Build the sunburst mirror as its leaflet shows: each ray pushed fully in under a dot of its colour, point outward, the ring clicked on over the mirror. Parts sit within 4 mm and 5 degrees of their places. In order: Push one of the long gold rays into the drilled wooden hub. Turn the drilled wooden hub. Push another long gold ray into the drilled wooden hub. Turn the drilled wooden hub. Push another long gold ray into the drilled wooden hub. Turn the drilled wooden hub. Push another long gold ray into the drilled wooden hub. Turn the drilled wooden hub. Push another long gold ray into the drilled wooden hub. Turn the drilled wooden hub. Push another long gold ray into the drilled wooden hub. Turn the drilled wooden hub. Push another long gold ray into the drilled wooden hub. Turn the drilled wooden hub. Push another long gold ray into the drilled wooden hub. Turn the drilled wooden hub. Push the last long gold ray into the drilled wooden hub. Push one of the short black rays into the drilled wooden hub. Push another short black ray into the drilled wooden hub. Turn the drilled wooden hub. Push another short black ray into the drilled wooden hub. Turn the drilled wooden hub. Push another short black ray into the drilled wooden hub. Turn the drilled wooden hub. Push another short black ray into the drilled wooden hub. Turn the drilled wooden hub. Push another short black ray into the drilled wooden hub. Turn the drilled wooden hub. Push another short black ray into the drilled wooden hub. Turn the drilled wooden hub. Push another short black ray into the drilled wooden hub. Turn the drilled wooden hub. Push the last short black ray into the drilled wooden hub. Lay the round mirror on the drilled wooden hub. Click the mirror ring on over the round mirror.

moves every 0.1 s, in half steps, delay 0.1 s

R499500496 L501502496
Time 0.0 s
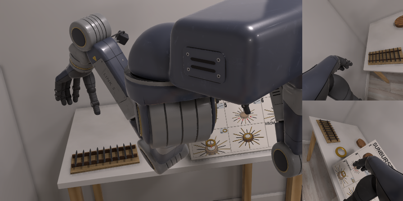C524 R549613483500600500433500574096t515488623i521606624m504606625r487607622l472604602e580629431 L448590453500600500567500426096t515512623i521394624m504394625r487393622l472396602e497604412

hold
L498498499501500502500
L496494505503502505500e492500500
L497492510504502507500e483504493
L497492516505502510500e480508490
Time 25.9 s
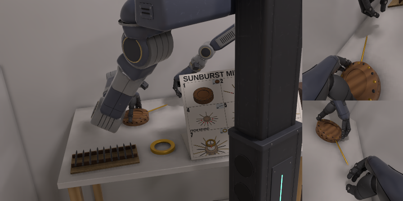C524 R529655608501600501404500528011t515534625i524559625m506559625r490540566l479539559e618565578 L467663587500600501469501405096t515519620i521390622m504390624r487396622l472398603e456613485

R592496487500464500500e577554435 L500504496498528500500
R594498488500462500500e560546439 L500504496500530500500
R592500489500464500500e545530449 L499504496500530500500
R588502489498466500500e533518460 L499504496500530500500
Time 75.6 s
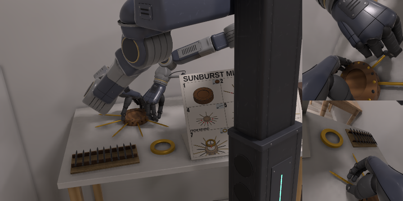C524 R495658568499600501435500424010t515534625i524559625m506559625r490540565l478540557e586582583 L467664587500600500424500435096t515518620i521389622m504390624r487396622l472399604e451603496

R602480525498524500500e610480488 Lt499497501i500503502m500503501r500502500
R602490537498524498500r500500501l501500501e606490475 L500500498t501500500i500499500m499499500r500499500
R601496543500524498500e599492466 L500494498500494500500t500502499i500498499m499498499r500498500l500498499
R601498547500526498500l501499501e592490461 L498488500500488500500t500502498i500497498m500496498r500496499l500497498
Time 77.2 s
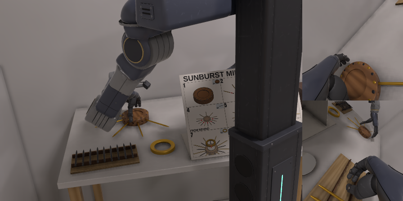C524 R582655605500600500401500488010t515534625i524559625m506559625r490540566l479539559e643576550 L467664587500600500483500401096t515525616i521380616m504381618r487381614l472387596e453612484

R525506509 L500500498500498500500i500514508m500513506r500513506l500510507
R508502501 Li500504502m500501500r500507502l500503502
L499500496t501486505i500506502m500501499
Lt501478506i500508502m500502499
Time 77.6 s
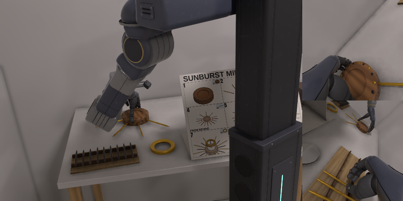C524 R587656607500600500400500490010t515534625i524559625m506559625r490540566l479539559e643576549 L467664587500600500484500401096t514520620i521388622m504389624r487395621l472398603e453612484

Lt501475506i499511503m500506500r500502501
Lt501477506r500503501
Li499512504r500505501
R498500498 Lm500507502
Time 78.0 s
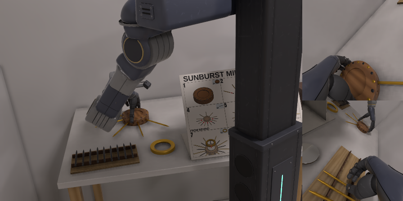C524 R587656607500600500401500490010t515534625i524559625m506559625r490540566l479539559e643576549 L467664587500600500484500401096t515517621i521388621m504389622r487394621l472397603e453612484

R498514498 Lt500478506
R499528496 Lr501502501
R499530496
R500526498
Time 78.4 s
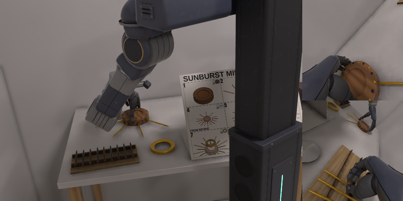C524 R587660607500600500401500490010t515534625i524559625m506559625r490540566l479539559e642580549 L467664587500600499484499401096t515518621i521389621m504389623r487395621l472397603e453612484

R500518498
R498510498
R498504498
hold
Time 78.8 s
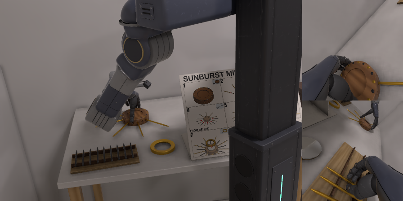C524 R586664607500600500401500490010t515534625i524559625m506559625r490540566l479539559e641582550 L467664587500600499484499401096t515518621i521389621m504389623r487394622l472397603e453612484

hold
Rt500504500i500498500m500497500
Rt500506500i500496500m500495500
Rm500495500
Rt500506500i500496501m500495500
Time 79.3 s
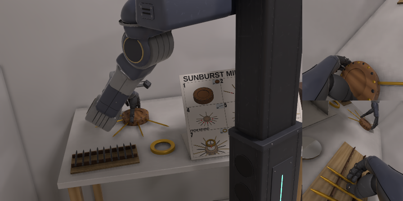C524 R587664607500600500401500490004t515537625i524557625m506556626r490540566l479539559e641582550 L467664587500600499484499401096t515518621i521389621m504389623r487394622l472397603e453612484

Rt500505499i499499500m500498499 Lt500479505i500510503r500503501
Rt501510496i499497498m499496497r500500498l500500499
Rt502514494i498495497m499494496r500500497l500500497
Rt502514494i499494497l501500497
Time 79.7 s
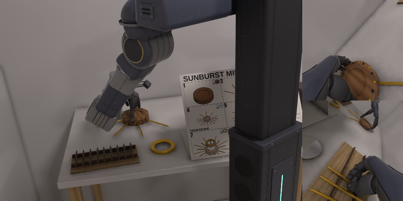C524 R587664607500600500401500490002t515539625i524556625m506555625r490540565l479539558e641582550 L467664587500600499484499401096t515518621i521389621m504389623r487395622l472397603e453612484

Rm500493497r500500497
Rt501512496i499493498r500500497l501501498
Rt500508498i499496499l500500498
Rt499496502i500501501m500500502r500500504l500500504
